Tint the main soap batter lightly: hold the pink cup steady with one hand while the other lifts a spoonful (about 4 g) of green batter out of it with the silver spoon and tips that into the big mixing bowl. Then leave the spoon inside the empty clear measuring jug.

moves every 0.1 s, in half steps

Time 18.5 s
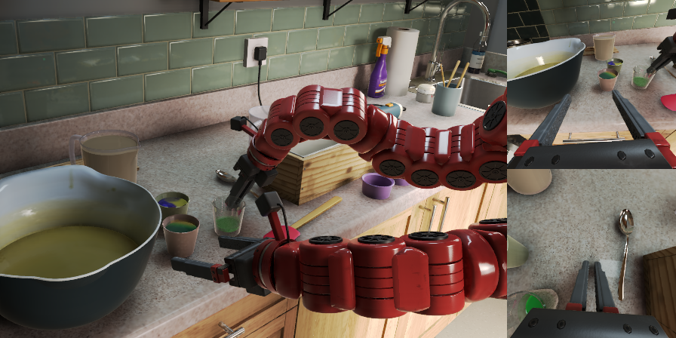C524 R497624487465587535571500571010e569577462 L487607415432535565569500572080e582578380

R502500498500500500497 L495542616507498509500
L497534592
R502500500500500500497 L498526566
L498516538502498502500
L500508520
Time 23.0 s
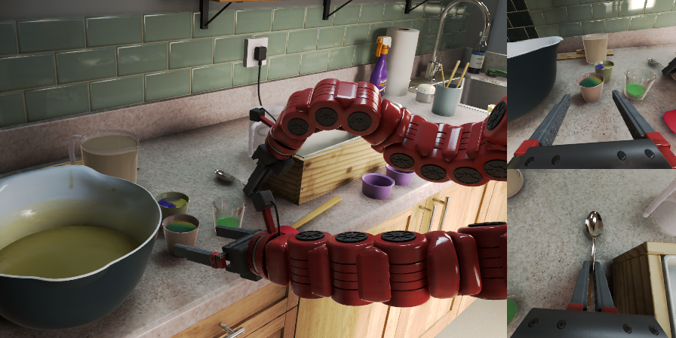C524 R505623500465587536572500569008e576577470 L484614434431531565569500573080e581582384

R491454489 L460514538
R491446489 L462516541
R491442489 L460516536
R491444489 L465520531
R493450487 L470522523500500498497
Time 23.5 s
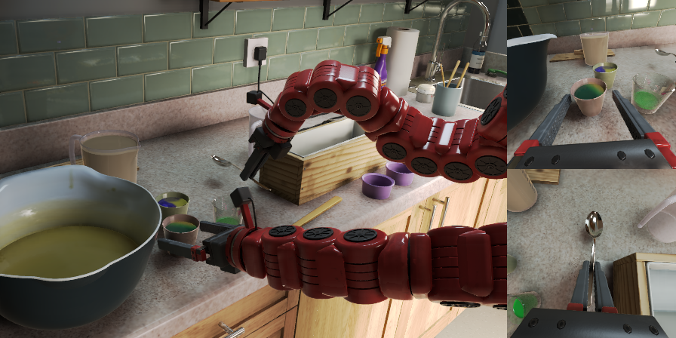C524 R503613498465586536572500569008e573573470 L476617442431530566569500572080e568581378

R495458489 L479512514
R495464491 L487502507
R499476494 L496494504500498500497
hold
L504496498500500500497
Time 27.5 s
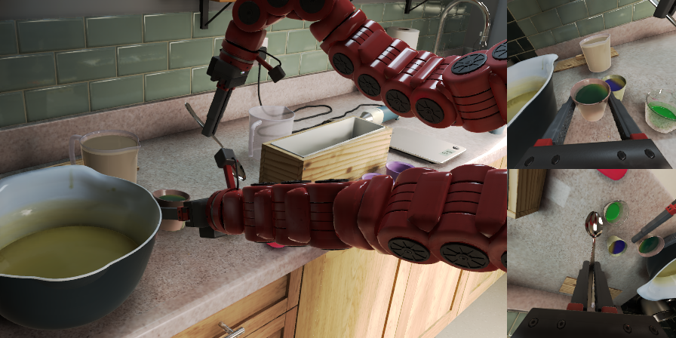C524 R483585483470595496459484410008e548537473 L468606445431538562570517569057e551562373

R488466473452598498500e480474494 L490482499492502503500
R489464469454600494500e481476492 L492484499494502501500
R491468465457600492500e481476484 L494484499
R495474463459602488500e482480480
R498476462461604486500e482482474 L500490500
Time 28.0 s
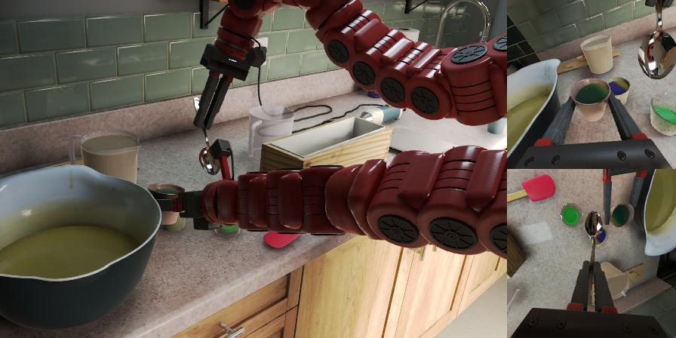C524 R480579477469594489413467463008e546532471 L466604445431539561571520568057e548557373

R502480462465604483500e483484470
R504482460470604481500e481484464
R504494458475592484500e484492460
R502510458483576484500e483506462 L502496498500500502500
R498524460491552489500e485518466
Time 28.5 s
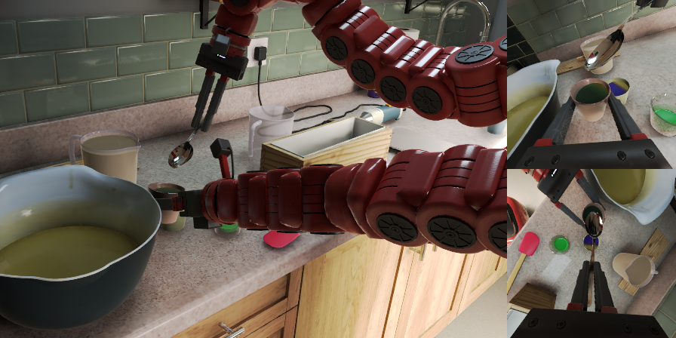C524 R480579470473596490407476526008e543530465 L466604446431539561571520567057e548557373

R495530465499530492500
R496528476
hold
hold
hold
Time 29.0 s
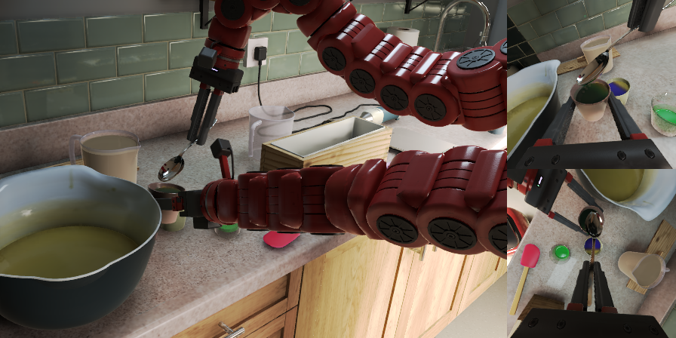C524 R479583466475596493409479535008e542533462 L466604446431539561571521567057e548557373

hold
hold
hold
hold
R504498498
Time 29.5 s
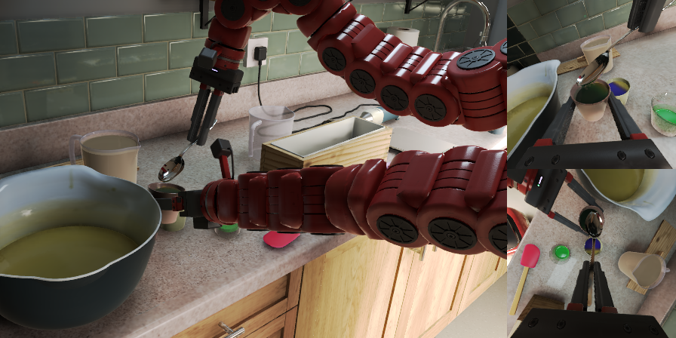C524 R479583466475596493409479535008e542533462 L466604446431539561571521567057e548558373

hold
hold
hold
hold
hold
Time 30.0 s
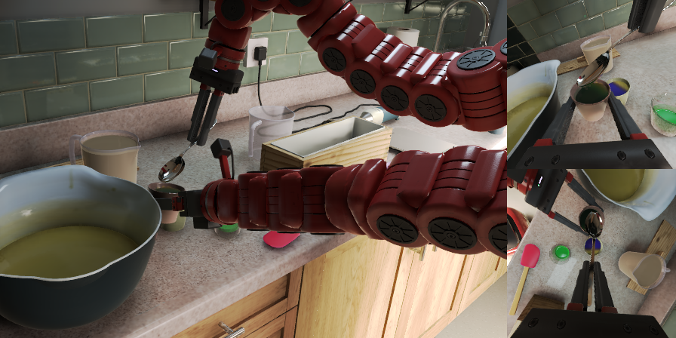C524 R479583466475596493409479535008e542533462 L466604446431539561571521567057e548558373

hold
hold
hold
hold
hold
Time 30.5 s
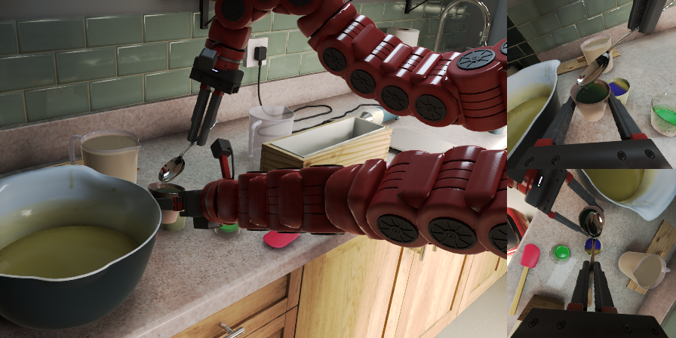C524 R479583466475596493409479535008e542533462 L466604446431539561571521567057e548558373

hold
hold
hold
hold
hold
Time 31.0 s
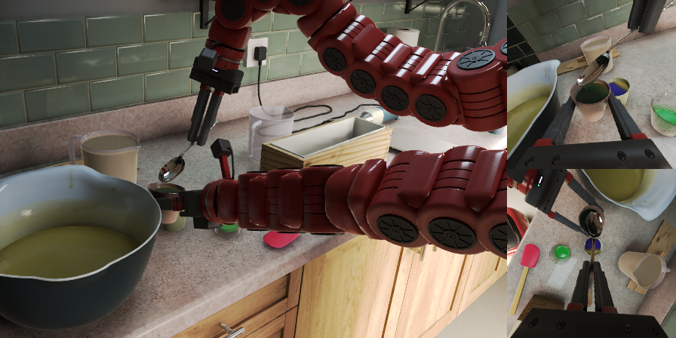C524 R479583466475596493409479535008e542533462 L466604446431539561571521567057e548558373

hold
hold
hold
hold
hold
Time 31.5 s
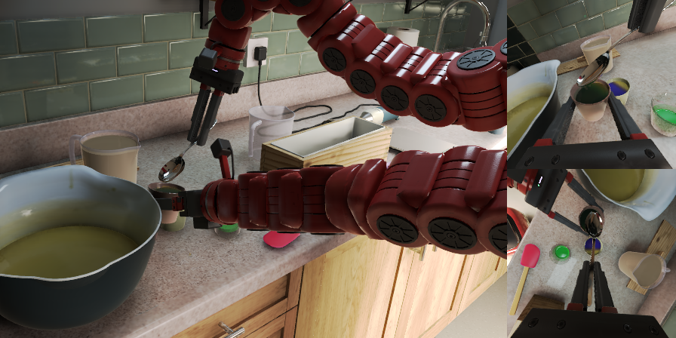C524 R479583466475596493409479535008e542533462 L466604446431539561571521567057e548558373

hold
hold
hold
hold
hold
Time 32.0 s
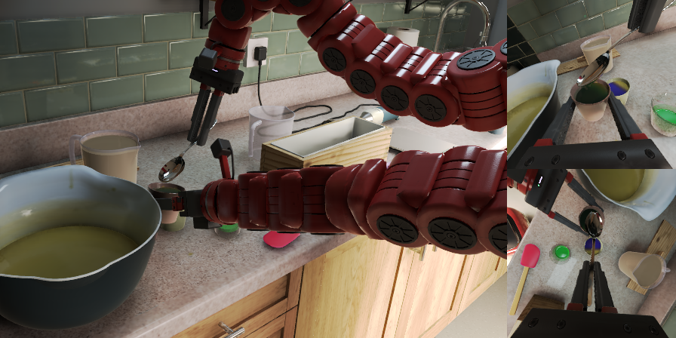C524 R479583466475596493409479535008e542533462 L466604446431539561571521567057e548558373

hold
hold
R501506492506500499500
R499514486510500497500
R498526482510500497500
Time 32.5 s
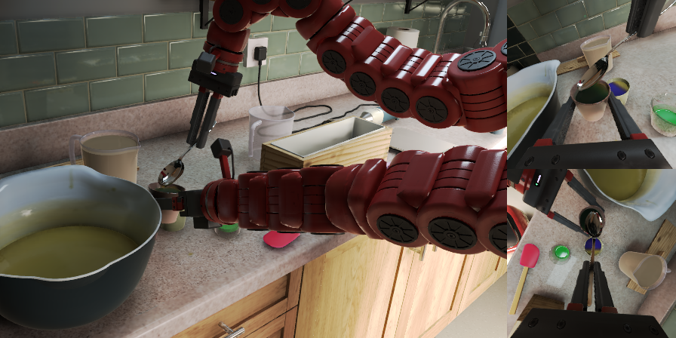C524 R479585465476597496408479534008e541534460 L466604446431539561571521567057e548558373

R498532484
R499536486
R499534490
R501526494496500502500
R502516498489500505500
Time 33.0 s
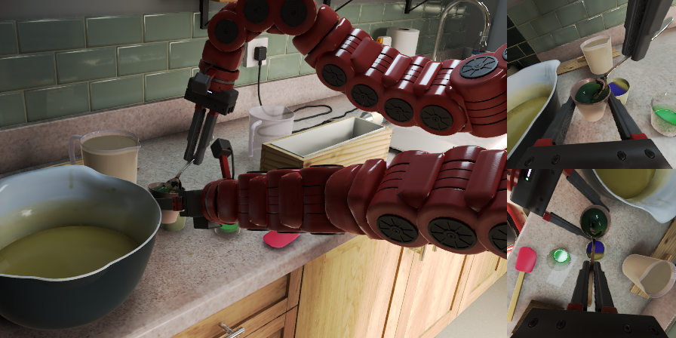C524 R478592463476597497408479534008e541539458 L466604446431539561571521567057e548557373

R504510500485500507500
R504508502483500508500
R506508505481500508500
R506508505481500508500
R506508503481500508500
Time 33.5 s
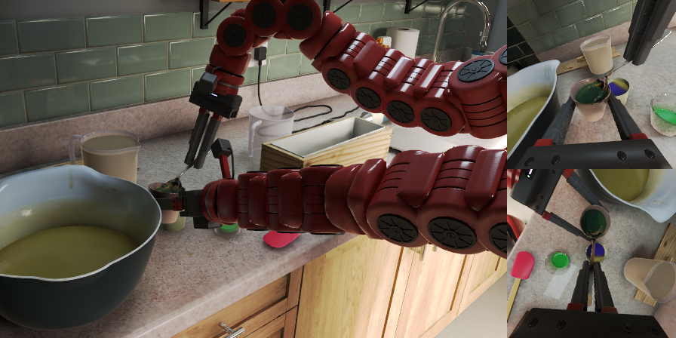C524 R478594464472595486409478536008e545541464 L466604446431539561571521567057e548557373

R506506503481500508500
R504506502481500510500
R504504502481500510500
R504504500479500510500
R504500500479500510500
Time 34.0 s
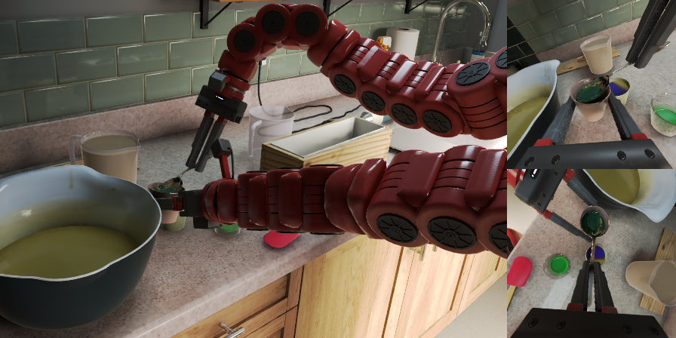C524 R479596464466590472411478540008e549545472 L466604446431539561571521567057e548557373

R504496500479500510500
R504488502479500508500
R506478503485500507500
R506470503
R504474500
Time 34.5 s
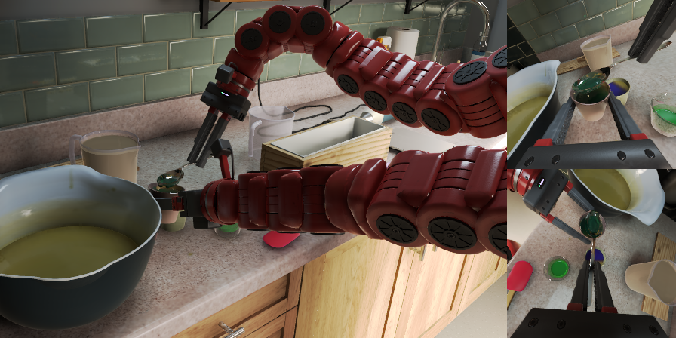C524 R479593465461585463412478542008e552546477 L466604446431539561571521567057e548558373

hold
R502490498
hold
hold
hold
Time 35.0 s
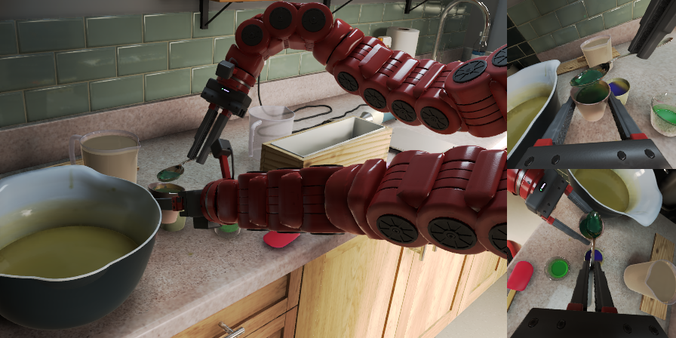C524 R479592465461584463412478542008e552545477 L466604446431539561571521567057e548558373

hold
hold
R502494498
hold
hold
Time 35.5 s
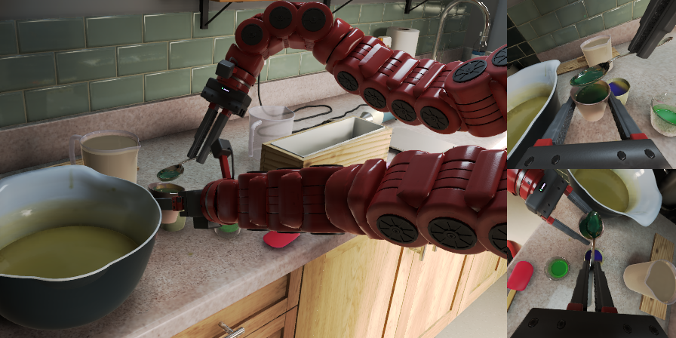C524 R479592465461584463412478542008e552545477 L466604446431539561571521567057e548558373

hold
hold
hold
hold
hold
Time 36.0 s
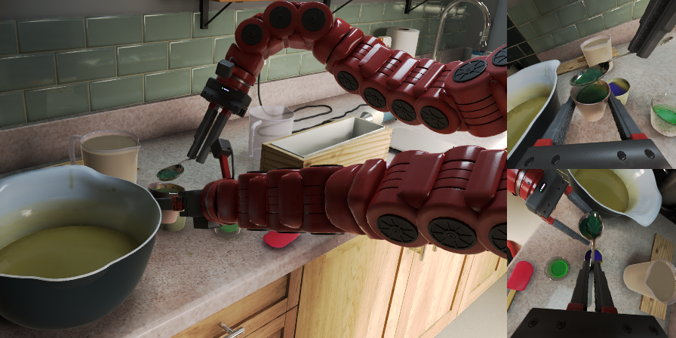C524 R479592465461584463412478542008e552545477 L466604446431539561571521567057e548558373

hold
hold
hold
hold
hold
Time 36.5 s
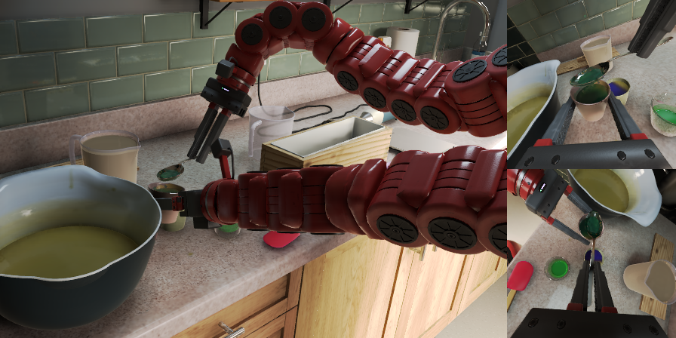C524 R479592465461584463412478542008e552545477 L466604446431539561571521567057e548558373

hold
hold
hold
hold
hold
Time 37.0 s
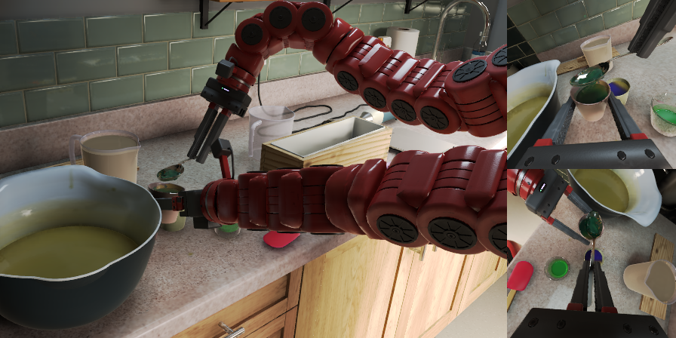C524 R479592465461584463412478542008e552545477 L466604446431539561571521567057e548558373

hold
hold
hold
hold
hold
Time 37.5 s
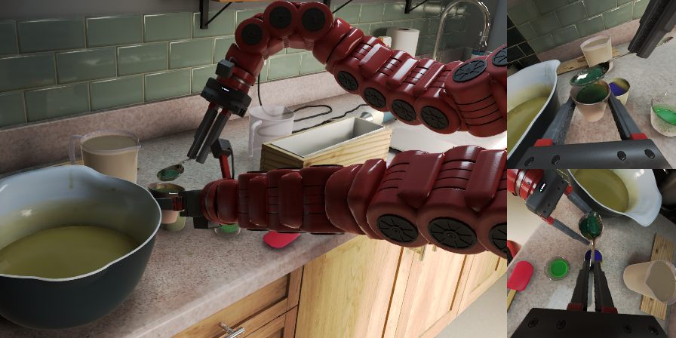C524 R479592465461584463412478542008e552545477 L466604446431539561571521567057e548558373

hold
hold
hold
hold
hold
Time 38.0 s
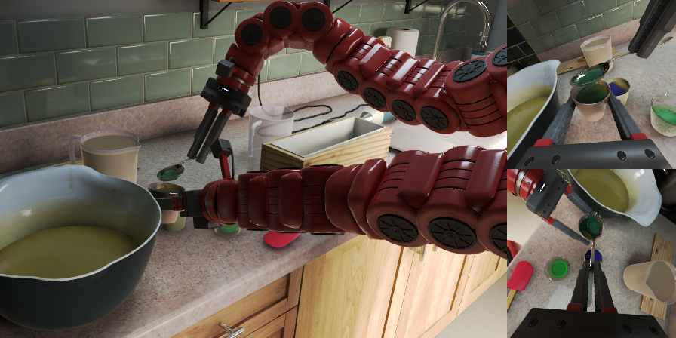C524 R479592465461584463412478542008e552545477 L466604446431539561571521567057e548558373

hold
hold
hold
hold
hold
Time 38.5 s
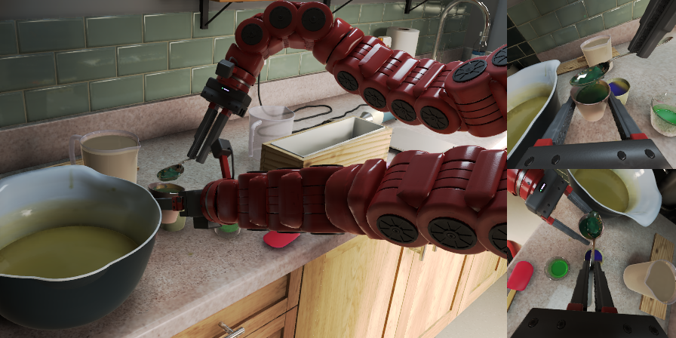C524 R479592465461584463412478542008e552545477 L466604446431539561571521567057e548558373

hold
hold
hold
hold
hold
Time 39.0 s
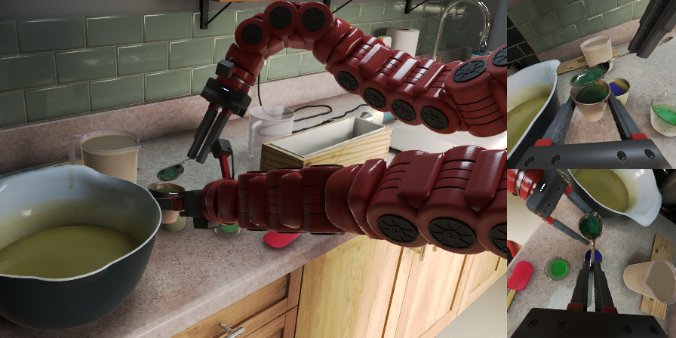C524 R479592465461584463412478542008e552545477 L466604446431539561571521567057e548558373

hold
hold
hold
hold
hold
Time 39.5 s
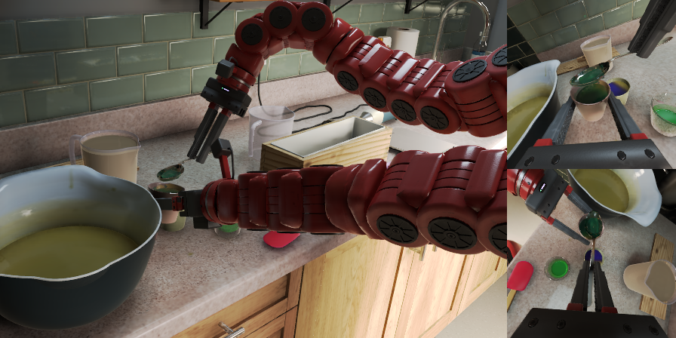C524 R479592465461584463412478542008e552545477 L466604446431539561571521567057e548558373

hold
hold
R501492494
R497488490
R495484486
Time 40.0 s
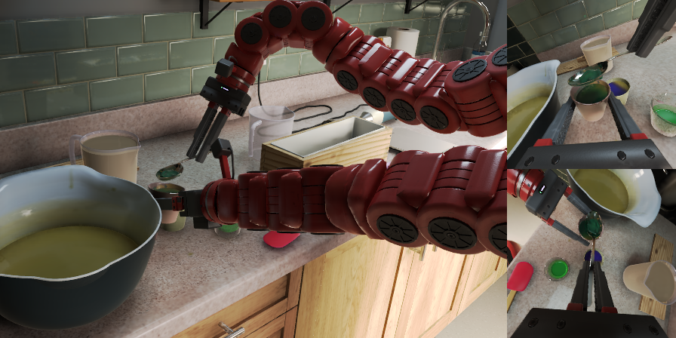C524 R479591465461584463412478542008e552544477 L466604446431539561571521567057e548558373

R494484483
R494482483
R494482483
R493482485
R495484486
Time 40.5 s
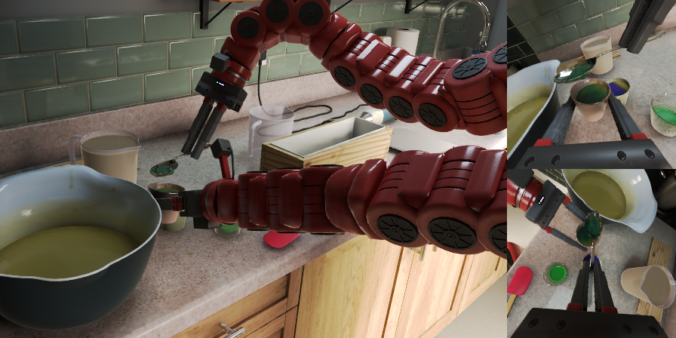C524 R477588462461584463412478542008e550542475 L466604446431539561571521567057e548558373

R495484486
R496484484
R494484483
R494484483
R494484483
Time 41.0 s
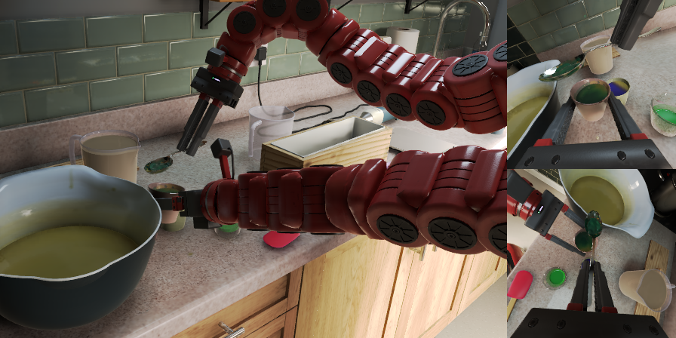C524 R475586459461585463412478542008e548541473 L466604446431539561571521567057e548558373

R494484483
R494484483
R492484481
R492486481
R492488481502500500500
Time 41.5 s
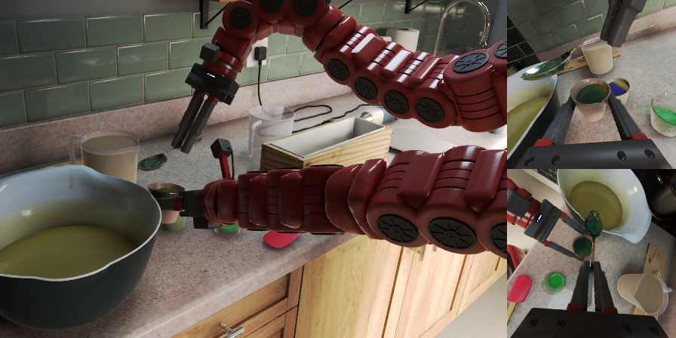C524 R473584457461585463412478542008e546539471 L466604446431539561571521567057e548558373

R492490481
R492492479
R492494481
R492494481
R492494481
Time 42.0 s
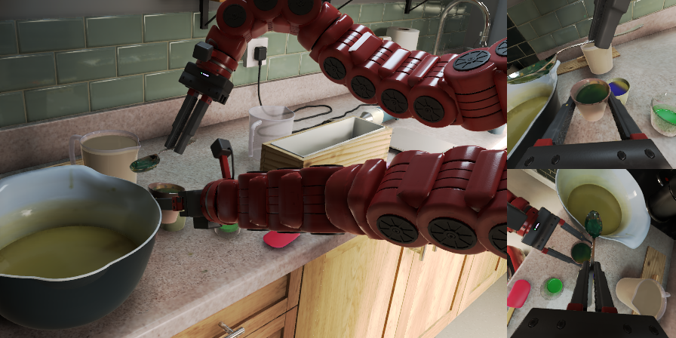C524 R471582453462585464412478542008e544538468 L466604446431539561571521567057e548558373

R492494481
R492496481
R490496479
R490496479
R490496481
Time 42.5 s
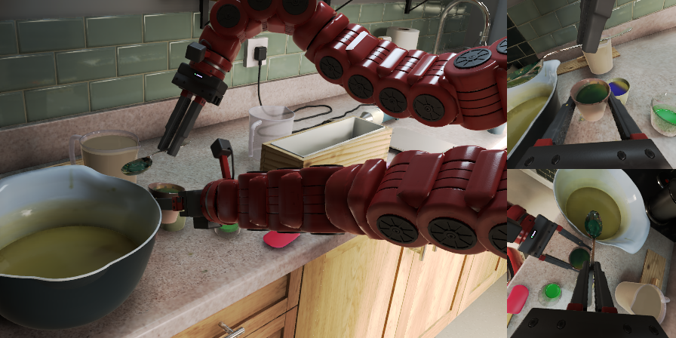C524 R468582449462585464412478542008e541538465 L466604446431539561571521567057e548558373

R492494481502500500500
R490494479
R488492475504500500500
R485490470508500503500
R483484470520498506500
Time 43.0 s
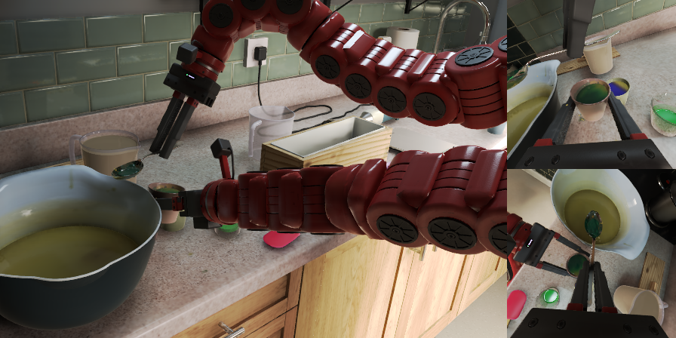C524 R465582445462586466412477541008e539537461 L466604446431539561571521567057e548557373

R483478470533494509500
R485472472547492514500
R486468473557488515500
R486464475563488518500
R488464475565488518500
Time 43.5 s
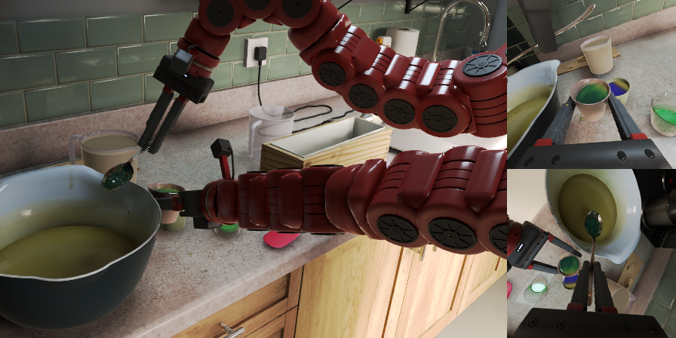C524 R462577441456589489412460527008e538536449 L466604446431539561571521567057e548558373

R488464473566488520500
R490464473566488520500
R497466472568486524500
R503472470568486526500
R507476469568486528500
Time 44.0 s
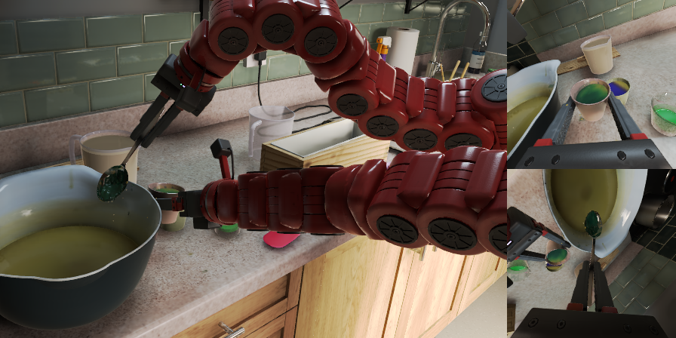C524 R460571435441576527420441493008e541541431 L466604446431539561571521567057e548558373

R509476467568488528500
R509478469562488526500
R507476469556488523500e537556445 Le498502502
R506480476544490518500
R508486481533494515500
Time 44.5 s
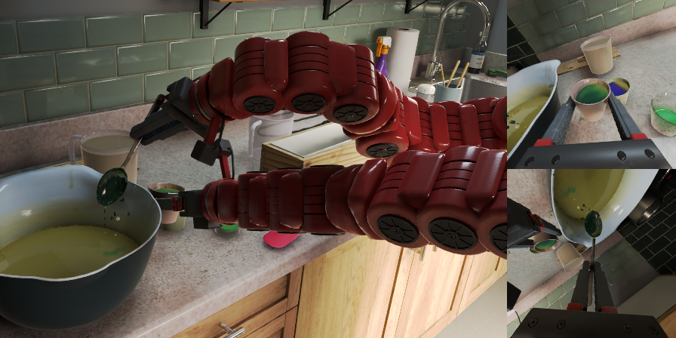C524 R461568430428552547431438464008e549552421 L466604445431539561571521567057e548557373

hold
R505492494510498505500
R502494498
hold
hold
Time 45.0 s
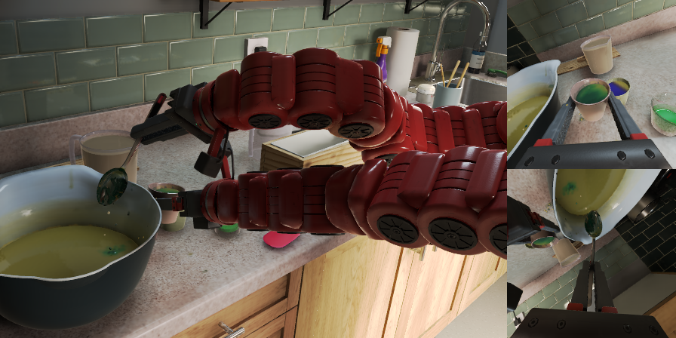C524 R462567429427547549433438459008e551555419 L466604445431539561571521568057e548558373

hold
hold
hold
hold
hold
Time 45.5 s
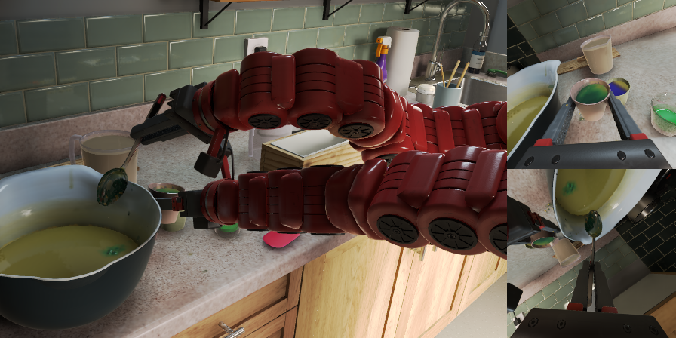C524 R462567429427547549433438459008e551555419 L466604445431539561571521568057e548558373

R502498502
hold
hold
hold
hold
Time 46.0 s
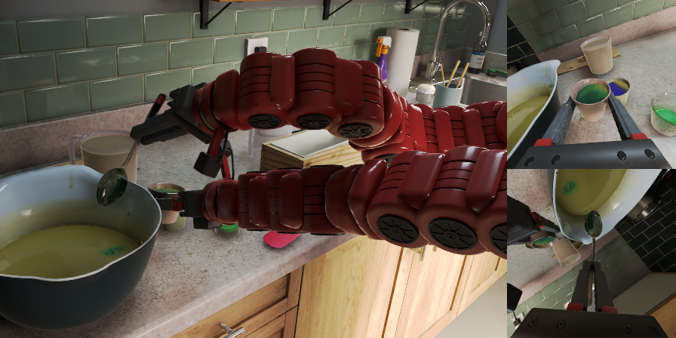C524 R462568429427547549433438459008e551555419 L466604446431539561571521567057e548558373

R507488515502498498500 L506502499
R511478535505496492500 L508506497502498498500
R518466564509492487500 L513510495504498498500
R526458591512490481500e491476577 L513510495506498499500e508518501
R534452612517486473500e493468598 L513510495508498497500e516532498
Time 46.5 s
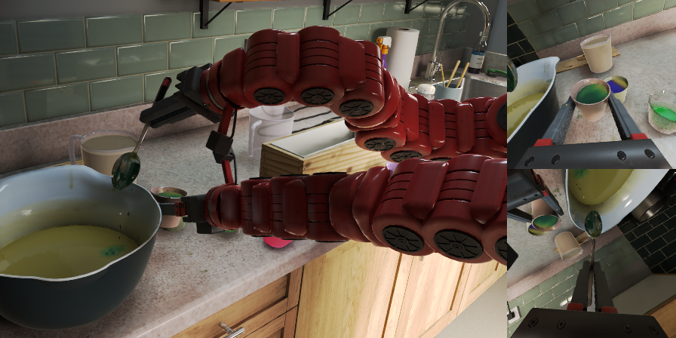C524 R464563439428550548431445453008e551552427 L467606445431538561570518569057e550560373

R538452626523480466500 L512510497508498497500e518534502
R539458636528474460500 L513512495510498497500e518536502
R543472645533470453500 L512512497510498497500e520534502
R543486647535464449500 L512506497510498497500e518532504
R544502649535460445500 L512506499510500497500e518530504
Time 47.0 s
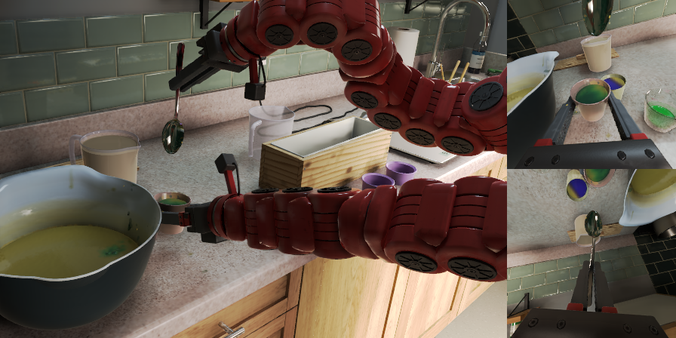C524 R471557465435561546430477432008e551543450 L469608445431536563570512571057e553565373

R545512645533456443500e516470608 L514508499510500497500e512522501
R547516643532452441500e517474598 L512508497512498497500e520532506
R549520641532450441500e514480590 L512506497512498497500e519534508
R549524641532446441500e512482582 L513510495510498497500e525538510
R551524639529444442500 L513510493510498497500e521536512
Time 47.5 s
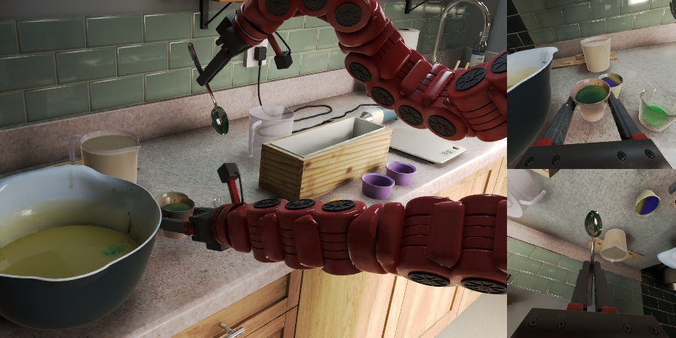C524 R479561491447574542451514414008e555538470 L471610445431533564570506572057e557571373

R551522639525442444500 L515514493510498497500e523536512
R553526638521442446500 L515518493508496497500e525534514
R554530636517440449500 L513518493506498499500e523534514
R554532634512440455500 L513520495504498498500e517532516
R552536629510440461500 L511520495
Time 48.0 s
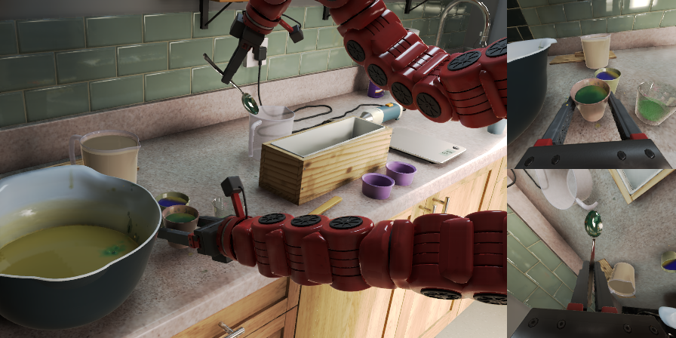C524 R488567519460585534497536407008e556533482 L473614444431531565569501573057e562577376

R551540619507444467500 L506518497
R548536607507450472500 L506516499
R542532584506460478500 L504512496
R532520561505468484500 L502508496
R523514534
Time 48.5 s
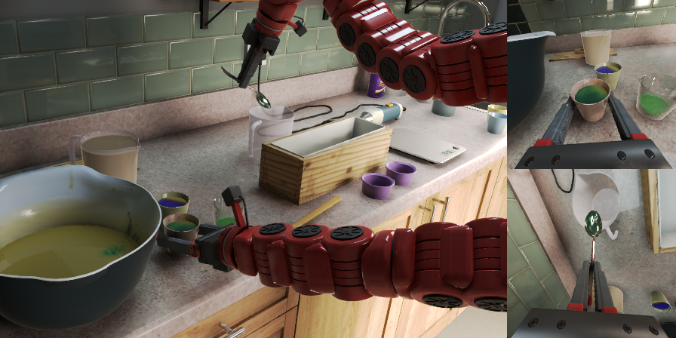C524 R497575540467591524535535413008e554530492 L473618444430531565568500573057e564581377

R512502517
R506500505502496498500
L504498496
hold
hold
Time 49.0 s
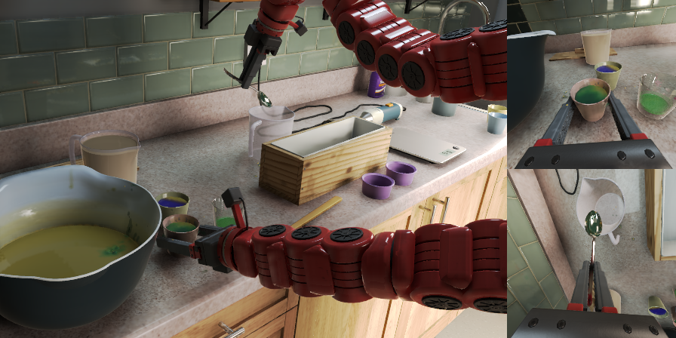C524 R498575541468592524538536415008e554529493 L473618444430531565568500573057e564582377

hold
hold
hold
R503494494 L504494496
hold
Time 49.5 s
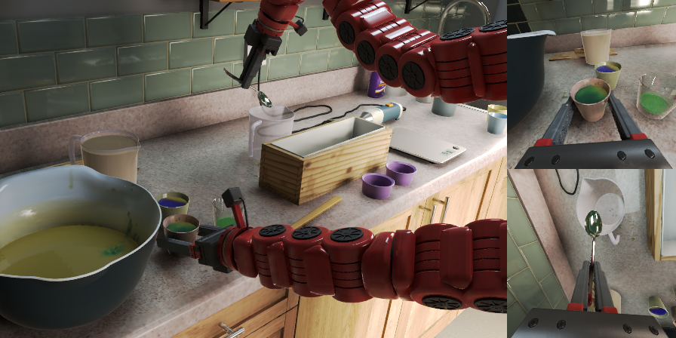C524 R498575541468592524538536415008e554529493 L473618444430531565568500573057e564582377

hold
hold
hold
hold
hold
